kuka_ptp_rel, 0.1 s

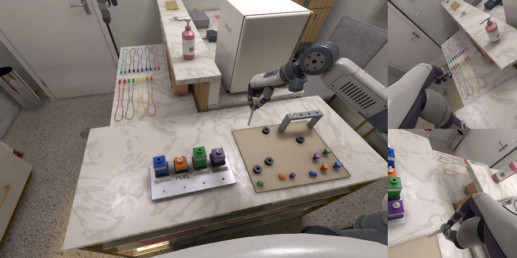R joints 41 67 -31 108 86 -71 -15, 518 -315 278, 1 -1 -100, 71 70 0, 0, tips 15 37 124, 16 55 126, 7 45 64, -10 43 57, -22 41 52. L joints 106 20 -65 78 66 -102 51, 620 80 560, 0 0 -100, -100 0 0, 96, tips 15 12 123, 21 -106 124, 4 -106 125, -13 -107 122, -28 -104 102. Torso joints 801. Base. Camera 124 -16 687, 62 -13 -77, -20 -98 0

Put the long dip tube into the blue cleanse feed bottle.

R: PTP_REL {A1 1.16, A2 -2.34, A3 -1.30, A4 1.80, A5 -1.71, A6 -1.16, A7 1.87}
